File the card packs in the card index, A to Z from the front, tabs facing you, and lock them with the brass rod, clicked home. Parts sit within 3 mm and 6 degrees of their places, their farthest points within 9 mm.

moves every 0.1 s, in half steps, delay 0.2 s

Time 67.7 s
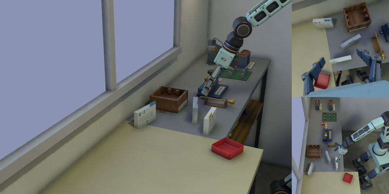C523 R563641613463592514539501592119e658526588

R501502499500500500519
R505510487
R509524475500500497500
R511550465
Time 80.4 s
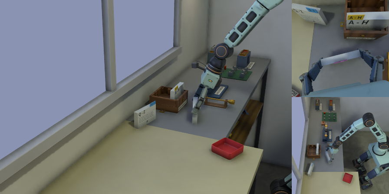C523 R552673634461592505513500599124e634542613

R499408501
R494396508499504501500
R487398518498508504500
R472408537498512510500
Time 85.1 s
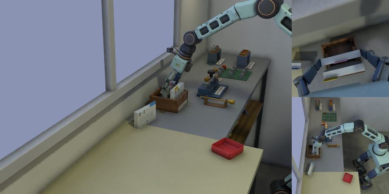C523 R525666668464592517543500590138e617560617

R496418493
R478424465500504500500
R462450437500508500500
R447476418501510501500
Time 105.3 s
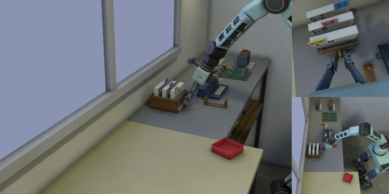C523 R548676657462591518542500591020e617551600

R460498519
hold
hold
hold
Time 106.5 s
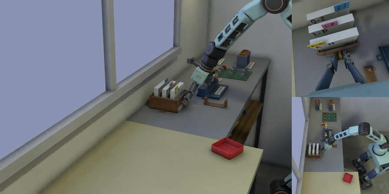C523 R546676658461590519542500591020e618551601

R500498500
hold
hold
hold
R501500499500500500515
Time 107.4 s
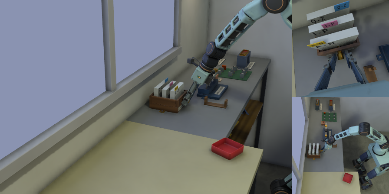C523 R547676658461590519542500591035e618551601

R523498489501498501500
R539488480
R553468475500500500500
R555446473
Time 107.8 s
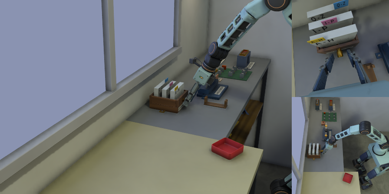C523 R550675656460590519541499591059e620549602

R546432476
R534432484
R524446488
R514468492
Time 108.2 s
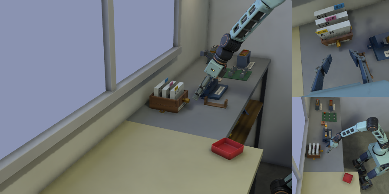C523 R560663651460589519542499591071e631539597

R506488497
hold
hold
hold
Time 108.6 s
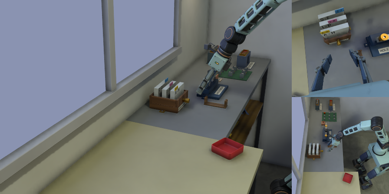C523 R563657650460590519542499591071e637535592

hold
hold
R497500500
hold
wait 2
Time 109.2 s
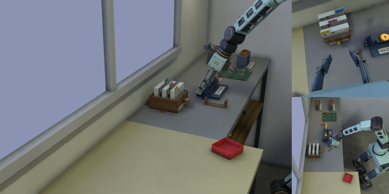C523 R563657650460590519542499591071e637535592

hold
hold
hold
hold
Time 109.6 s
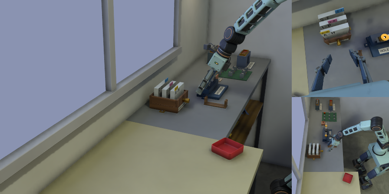C523 R563657650460590519542499591071e637535592

hold
hold
hold
hold
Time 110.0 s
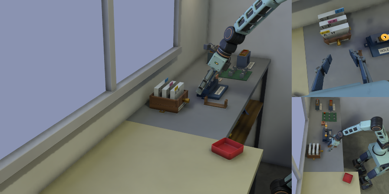C523 R563657650460590519542499591071e637535592

done
